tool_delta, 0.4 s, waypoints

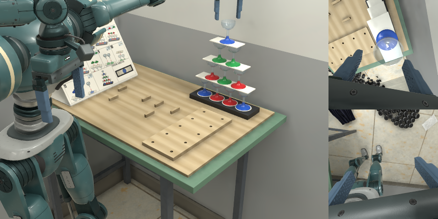R -219 391 756, 0 100 0, -37 0 -93, 110. L 234 408 1495, 0 100 0, 98 0 20, 74. Base. Camera 807, -1 48 88, 100 1 0

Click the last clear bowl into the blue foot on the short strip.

R500500500 L449434490
